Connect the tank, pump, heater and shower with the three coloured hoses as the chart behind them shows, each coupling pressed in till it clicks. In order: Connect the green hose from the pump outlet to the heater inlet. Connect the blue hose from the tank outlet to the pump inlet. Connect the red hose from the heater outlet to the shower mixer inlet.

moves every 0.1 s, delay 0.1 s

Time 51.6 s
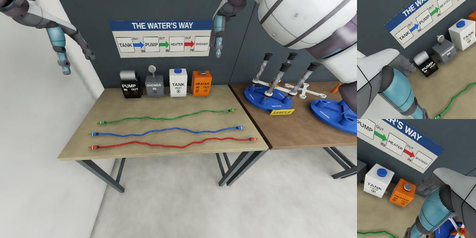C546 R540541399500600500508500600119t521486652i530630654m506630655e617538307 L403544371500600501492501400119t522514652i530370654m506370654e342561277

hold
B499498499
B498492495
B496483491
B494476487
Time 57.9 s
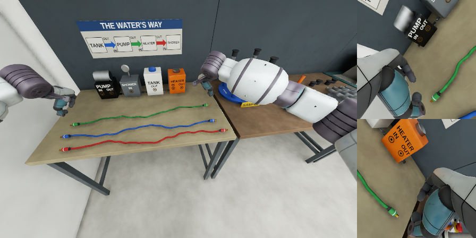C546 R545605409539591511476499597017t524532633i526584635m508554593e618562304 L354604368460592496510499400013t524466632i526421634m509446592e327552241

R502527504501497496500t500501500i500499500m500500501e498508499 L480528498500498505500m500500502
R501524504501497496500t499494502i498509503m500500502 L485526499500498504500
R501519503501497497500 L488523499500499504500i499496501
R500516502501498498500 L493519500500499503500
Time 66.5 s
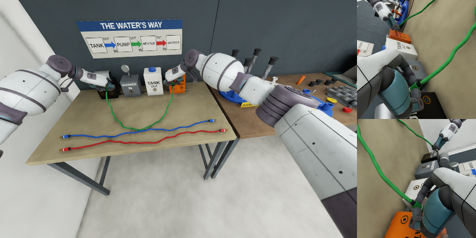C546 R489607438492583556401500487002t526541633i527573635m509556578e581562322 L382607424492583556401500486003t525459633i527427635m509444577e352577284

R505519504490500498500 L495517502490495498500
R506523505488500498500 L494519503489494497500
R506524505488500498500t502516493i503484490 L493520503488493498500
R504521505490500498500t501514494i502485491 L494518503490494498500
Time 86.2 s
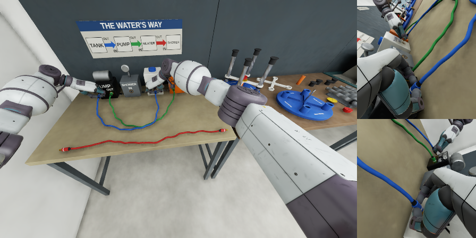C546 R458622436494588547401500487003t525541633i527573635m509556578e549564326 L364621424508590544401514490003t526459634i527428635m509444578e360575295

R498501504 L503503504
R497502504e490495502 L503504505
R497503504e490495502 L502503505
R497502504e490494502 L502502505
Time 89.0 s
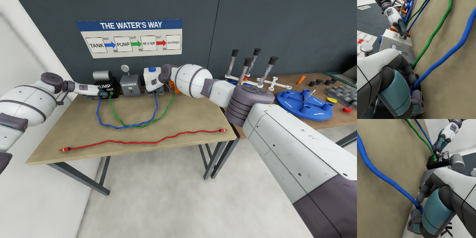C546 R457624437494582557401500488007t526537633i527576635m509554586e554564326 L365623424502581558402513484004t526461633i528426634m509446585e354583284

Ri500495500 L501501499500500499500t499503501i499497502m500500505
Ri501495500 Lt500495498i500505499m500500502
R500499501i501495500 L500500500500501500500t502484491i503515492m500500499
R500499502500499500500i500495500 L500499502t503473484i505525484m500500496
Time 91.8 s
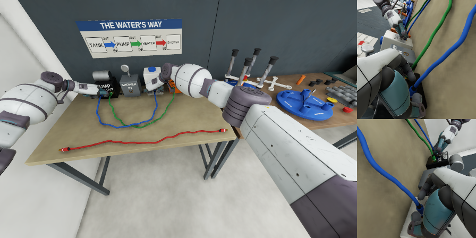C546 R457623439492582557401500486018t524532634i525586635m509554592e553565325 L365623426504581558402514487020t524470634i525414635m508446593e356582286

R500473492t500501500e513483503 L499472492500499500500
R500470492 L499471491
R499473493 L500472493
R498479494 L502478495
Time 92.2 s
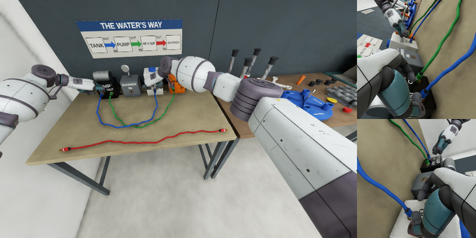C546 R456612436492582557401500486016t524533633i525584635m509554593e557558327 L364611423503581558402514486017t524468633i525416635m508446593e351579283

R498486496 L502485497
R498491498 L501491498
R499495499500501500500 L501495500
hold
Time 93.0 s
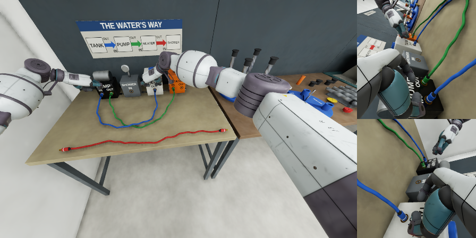C546 R456607434492582557401500486016t524533633i525584635m509554593e560554327 L365605422503581558402514487017t524468633i525416635m508446593e349576281

R509499493500503500500 L500500491500497500500
R517498486500505500500e529489498 L499499484499494500500e483495476
R524498480499508501500e538484497 L499498477499491500500
R531498475499511501500 L499498469499489500500
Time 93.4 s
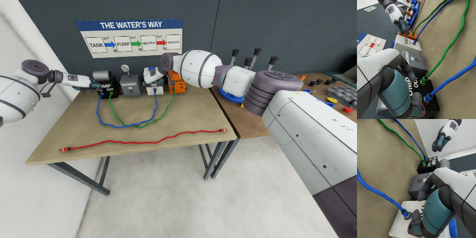C546 R462606429497582557400500494016t524533633i525584635m509554593e571550326 L364605416498582557403513478017t524468633i525416635m508446593e343574272

R536498471499513501500 L499499464498487500500
R539499470499515501500 L498499463498485499500
R539500470498516501500 L498500464498484499500
R538501472498516501500 L498501465498484500500
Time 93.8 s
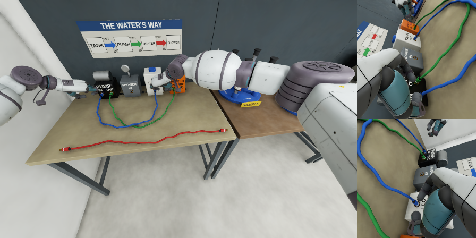C546 R478606417507582556401499515016t524533633i525584635m509554593e591543321 L363605401486583554410513457016t524468633i525416635m508446593e332565253

R538502473498517501500 L498502466498484500500
R538502473498517501500e533502485 L498502467498484499500
R537501473498517500500e530502485 L499502467498484499500
R537501474498517500500e529504484 L498502468498483500500
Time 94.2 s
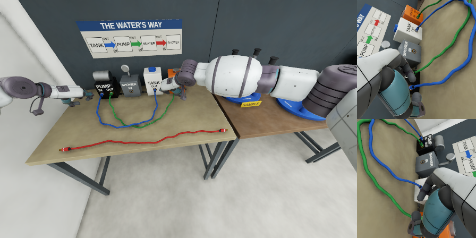C546 R492606406518583552406498535016t524533633i525584635m509554593e603544315 L362606388476585548421511440016t524468633i525416635m508446593e326551241

R536502475498518501500e527506484 L498502468498483500500
R537503476499518500500e525506484 L499503469498483499500
R536503475499518500500e522506485 L498503469498484499500
R536503475498518500500e521504485 L498503469497483500500
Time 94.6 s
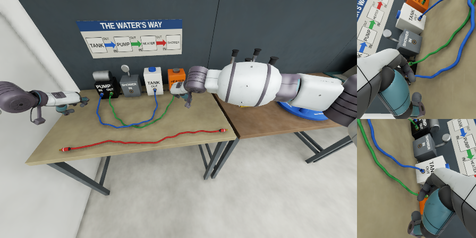C546 R510607393530585544420497560016t524533633i525584635m509554593e618547307 L361607373465586537440510421016t524468633i525416635m508446593e324531230

R536504475498517500500e520504485 L498504469497483500500
R537504476498517500500e519503485 L498504469498483500500
R537506475498518500500e518505485 L498504469498483500500
R538506475498518500500e519503484 L498505468497483500500
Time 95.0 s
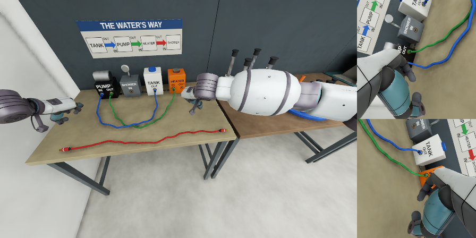C546 R524608384538586535435497576016t524533633i525584635m509554593e625548301 L359608361458587527458508410016t524468633i525416635m508446593e325524226

R538507474498517500500e517503484 L498505468497483500500
R538507475498517500500e518503483 L498507467497483501500
R539507474498517500500e517503482 L498508467497483501500
R540509474498517500500e517504481 L498510467497484500500
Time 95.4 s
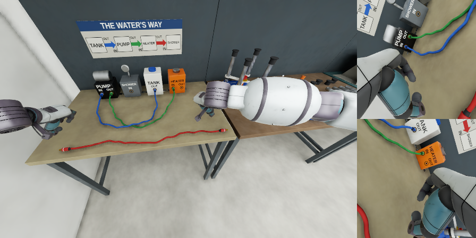C546 R540611372543587524456498590016t524533633i525584635m509554593e633550294 L358611347453587513481505402016t524468633i525416635m508446593e325518222

R540511474498516499500e518504480 L498511467498484500500
R537513475498514499500e517505480 L498512469498485500500
R533513478498513500500e516503481 L498513473497487501500
R526514483498510500500 L499515479497490501500
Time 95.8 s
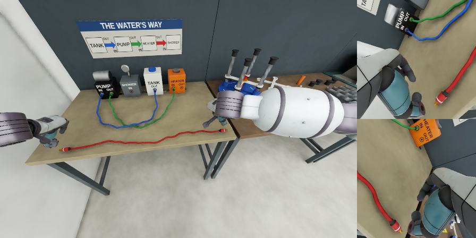C546 R557616360547588512478499598016t524533633i525584635m509554593e643552282 L357616332452588499505502400016t524468633i525416635m508446593e325516220

R520515488499508499500 L500515485498493500500
R511513493499505499500 L499512492499495500500
R506509497499503499500 L499509497499496500500
R502505499 L500505499
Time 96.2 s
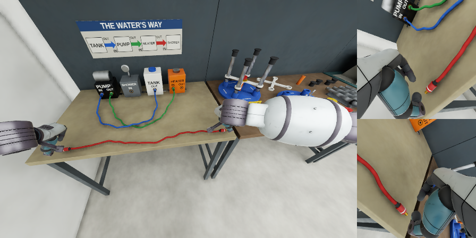C546 R563621356548587507486500599016t524533633i525584635m509554593e645554279 L357621327452588494514501401016t524468633i525416635m508446593e325518222

hold
hold
hold
R499505499 L502503501
R498511499500500501500 L505508502500501500500
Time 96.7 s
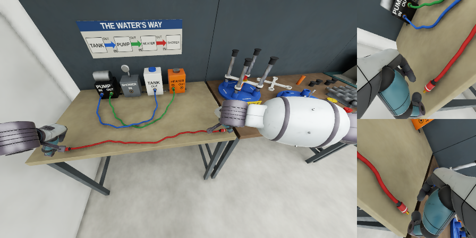C546 R563622355548587506486500599016t524533633i525584635m509554593e645555279 L357622327452588493514500401016t524468633i525416635m508446593e325519222

R497519499 L507517502500502500500
R498524500 L506522502500502501500
R499525499500501500500e497510502 L503522501
R500520500i500498500e499506501 L501518501i500502500
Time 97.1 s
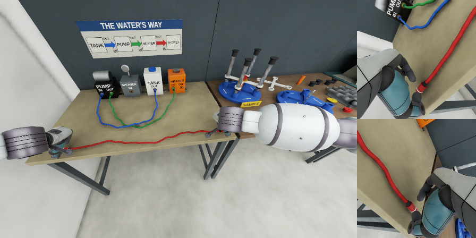C546 R563631355548588506487500599016t524533633i525584635m509554593e643559279 L359630328451587494512500401016t524468633i525416635m508446593e324525225

R500512500t500504500i501495500 L500511500t500497500i500505500
R500506500 L501506500t500496500
Rt500504500i501496501 Lt500496500i500505500
Ri501496501 Lt500497500i500505500
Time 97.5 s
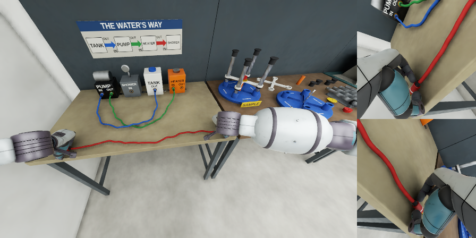C546 R562634356548588506487500599010t524536633i526580635m509554593e643560280 L359632328451587495512501401011t524464634i526420635m508446593e324528227

Rt500502500i500496501
Rt500502500i500496501 Lt500498500i500505501
Rt500502500i500496501 Lt500498500i500504501
Rt500503500i501496501 Lt500498500i500504501
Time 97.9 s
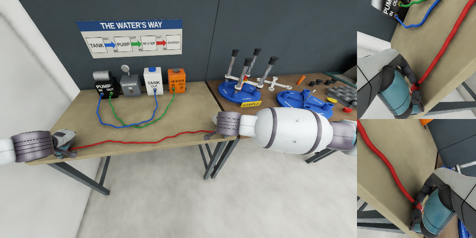C546 R562633356548588507487499599006t524538634i526576635m509554593e643560280 L360632328452587495512501401007t524462634i526424635m508446593e324527227

Rt500504500i501496501 Lt500496499i501505500
Rt500500499i500500501 L499502499t501496498i501505498m500500499
R500501498t501510495i502490495m500500498 L499499499t502485492i503515492m500500497
R500497499t503521488i504480488m500499496 L499495500t504475486i505523485m500501496
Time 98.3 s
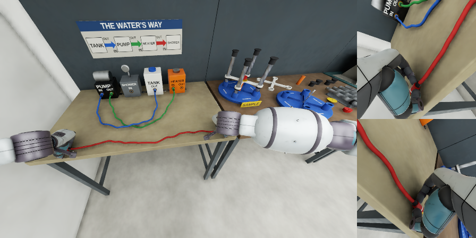C546 R562633356548588507487499599004t524540634i527575635m509554593e643560280 L359632328452587495512501401003t524460633i527427635m508446593e324527227

R500488501t504528483i506474482 L499486502t503473485i505524484m500500496
R500480503t504524486i505477485m500500496 L500480503t503475487i505523486m500500496
R499479505t503522489i504479488m500500496 L500479505t503479489i504520488m500500496
R499482506t502518491i503482490m500500496e501489503 L500482506t503484492i503517491m500500496
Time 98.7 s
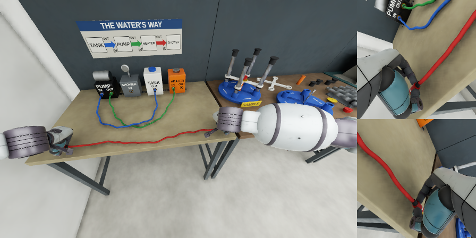C546 R562627356548588506487500599002t524541633i527574635m509554587e643558280 L359625329451587495512500401002t523459633i527427636m508446587e324524225

R499487506t502514494i503485493m500500496 L499488506t503487494i503514493m500500496
R499492504t502512495i499487493m500500496 L499493504m500500496
L499497502
Rt504512495m500500496 Li501514492m500500496
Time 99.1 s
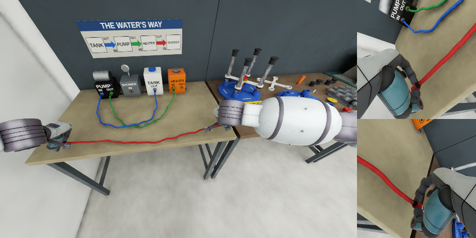C546 R562623358548588506487500599001t523542633i529573636m509554582e643556281 L359622331451587494512500401002t524459633i529428636m508446582e325523224

R501500500
hold
Rm500502499 Lm500498499
hold
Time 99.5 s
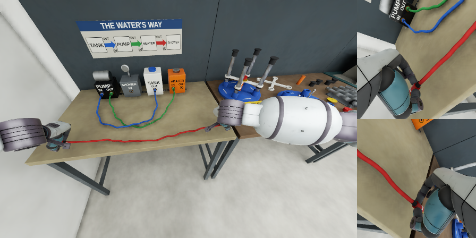C546 R562623358548588506487500599001t524542633i528573636m509554580e643555281 L359622331451587494512500401002t524460633i527428636m508446579e325523225

hold
R498498504501498500500 L501498504500502500500
R497495509501496500500 L502495510500504500500
R495492516501493500500 L503491520500507500500
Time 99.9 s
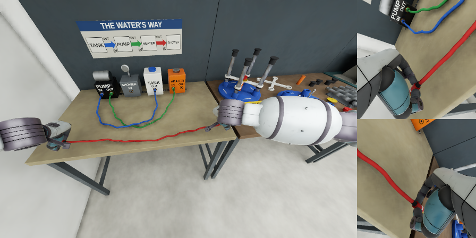C546 R562622360548587508485499599002t524542633i528573636m509556579e643555281 L359621333451587496509500400003t524460633i527428636m508444579e325523225

R492490523501490501500 L505489528500509500500
R489488529502486501500e497492504 L508488535501513500500t503485493i503515491
R487487533502484501500t504516492i502484490m500500499e497490505 L512487540501516500500t503482491i504518489
R485487534502482501500t505519490i503482488e497491505 L513487541501518501500t503479489i504520487
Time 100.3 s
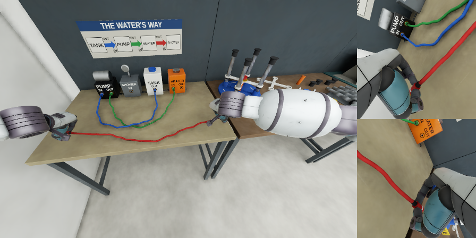C546 R557618372545587518467498594003t524541633i527573636m509556579e642552283 L363616347451587505492501400003t524460633i527428636m508444579e324530229

R484489532502482501500t505522488i504479486e497493505 L515489540501518501500t504476487i505523485
R484490531503481501500t505525486i505477484e496494505 L517491539502518501500t505473485i506525483
R484491531503481502500t504528484i506475482e496494505 L518492538502519500500t505471483i505527480
R484492530503481502500t504529483i505474481 L518493536501519500500
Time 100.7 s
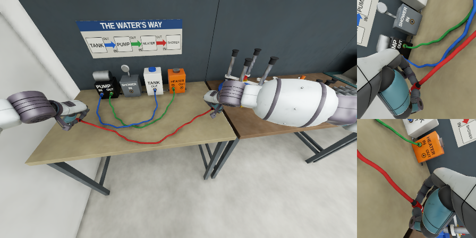C546 R550613386538587531443495582002t525542633i528573635m509556578e640549286 L370612364452586518466501406003t524459633i527428636m508444579e325541235

R483493529503481502500 L518493535501519501500
R483494528503481501500 L519494535502519501500
R483494528503481501500 L519495534502519501500e507523522
R482495528502481501500 L520495534501519500500
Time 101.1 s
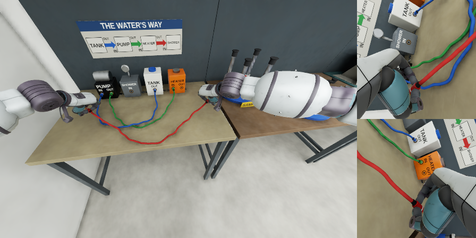C546 R544611397529586542426492567002t525542633i527573635m509556578e638548288 L377609377457585531445502417003t524459633i527428636m508444579e326549241

R482496527502482502500 L521495534501519500500
R481496527502482502500e485485516 L521497533501518501500
R481497527502481501500 L521497533501518501500
R481495527502482501500 L522497532501518501500
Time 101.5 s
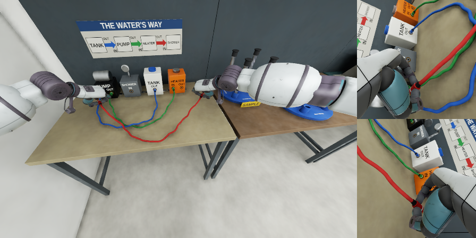C546 R534609410513585551410489541002t526542633i527573635m509556578e631541296 L387607393467584543422501437003t524459633i527428636m508444579e332562255

R481497526502483501500 L522497531502517500500
R481497527502484501500 L523498530502517500500
R480497527503483501500e478530516 L523498531501517501500
R478498527503483501500e474543516 L525498533501517501500
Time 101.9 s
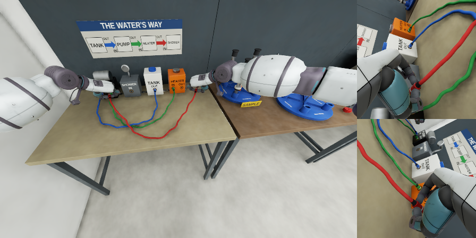C546 R527607420501584555403488521002t526542633i527573635m509556578e624540302 L396606405477583551410502455003t524459633i527428636m508444579e337568264

R477500529502482501500e466540519 L527499535501517501500
R475499530502483501500 L528499534501516501500
R475499528502485501500 L527500532501514501500
R477499523502489500500 L525498528501511501500e526504534
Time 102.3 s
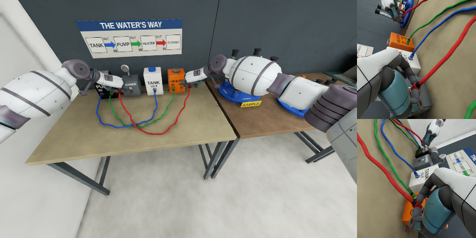C546 R516607432486582555401486496002t526542633i527573635m509556578e610555310 L408606419488582555402501478003t524459633i527428636m508444579e348575280

R480499519502493500500 L521499523500506501500
R484500514 L516498516500503501500
R490499510501499500500 L511500510
R495498506t504526485i506475482 L506499506501500500500t506473484i506526481
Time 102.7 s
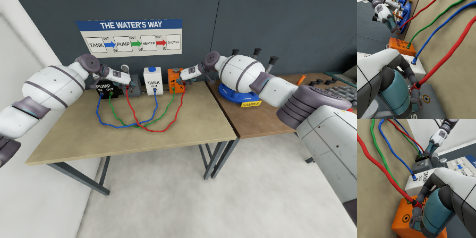C546 R508606440481581555402485487002t526542633i527573635m509556578e595560317 L416606428492582556401500487003t524459633i527428636m508444579e358576292

R498499502t503523488i505478485m500501498 Lt505476487i505523484m500499498
Rt502519491i504481488m500501497 Lt505480490i504520487m500499497
Rt501515493i503484491 Lt504484492i504516490
Rt501512494i502487492m500500499 Lt503487494i503514492
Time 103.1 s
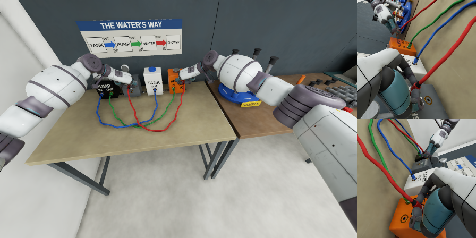C546 R508606441481581555402486487003t525542633i527573635m509557576e593560318 L417605429492582557401500487003t525459633i530428636m508443576e360577294

Ri503487492m500500501 Li500514491m500501501
hold
Rm500500502
hold
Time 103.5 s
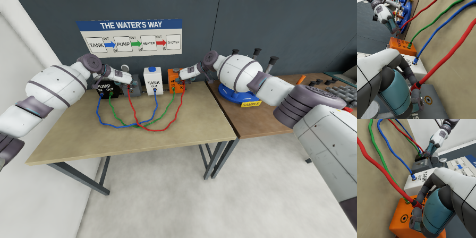C546 R508606441481581555402486487003t525541633i528573635m509557577e593560318 L417605429492582557401500487004t525460634i527428635m508444577e360577294

hold
R500504500498500499500 L499504500500499500500t502486494i503513493m500500501
R501511501496499499500 L497510500500498500500
R501520502492499499500e481501507 L494519499499495500500
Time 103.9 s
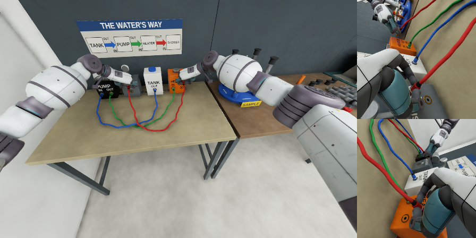C546 R508608441481583553402486487003t525541633i528573635m509557578e591560319 L417607429491582557401500485003t525460634i528428635m508444578e359578293

R502527503489499498500 L492526500499493500500
R501527505489499498500t502514494i502485491m500499501 L492527501500494500500
R501526505490499498500t502517492i503483489 L493524502500495500500
R500517504t503520490i504480487 L496516503
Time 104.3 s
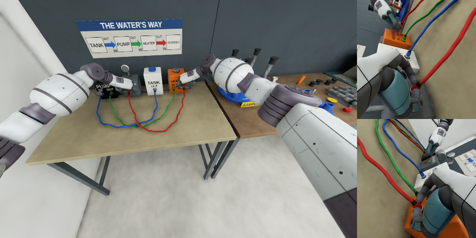C546 R509619442481590540402485487003t525541633i527573635m509556578e578562323 L413617429486582555403500477003t525460634i529428635m508444578e359581291

R498509504498500499500t503523488i505478485 L500509504
R499504502 L501502503
Rt502519491i504481488m500501498 L501500501
Rt502515493i503485490
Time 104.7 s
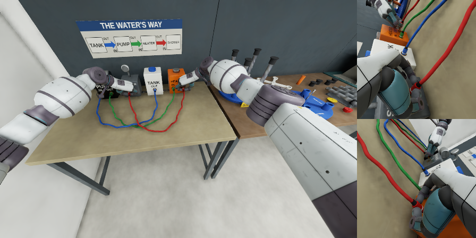C546 R508622443482591538402486487002t525541633i527573635m509556578e573562324 L413620430486582555403500476003t525459634i529428635m508444578e360582292

Rt502513495i503487492
Ri503487492m500500501 L501501500
R498500502 L503504502
R497501504 L506506504
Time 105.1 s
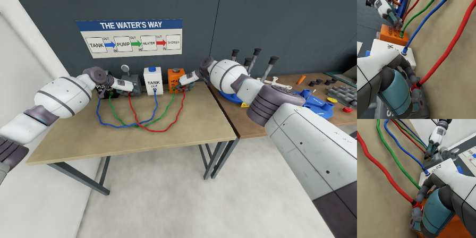C546 R508622443482591538402486487003t525541633i528573635m509556578e573562324 L413621431486582555403500476003t525460634i529428635m508444578e360582292

R496502505 L505506505
R496503504 L503504506
R496503503 L501502505
R496502503 L501501505
